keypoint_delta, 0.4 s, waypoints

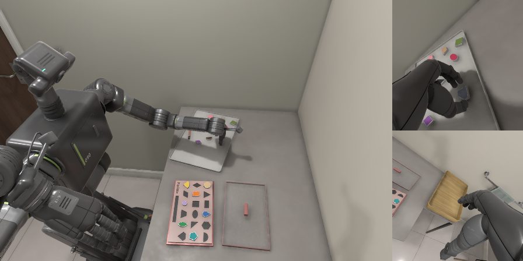R -233 521 248, 0 100 0, 98 0 -19, 96, tips 15 -12 123, 21 106 124, 4 106 125, -13 107 122, -28 104 102. L 91 987 933, 0 100 0, -18 0 -98, 34, tips 15 -22 124, 24 -72 126, 7 -71 126, -10 -40 66, -21 -39 59. Base. Camera 1019, -3 70 71, 100 4 0

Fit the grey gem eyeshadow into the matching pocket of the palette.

R500500500501500500501500500 L500512500500499509498499490t500495500i500507500m500506500r500500499l500500499 B500500500
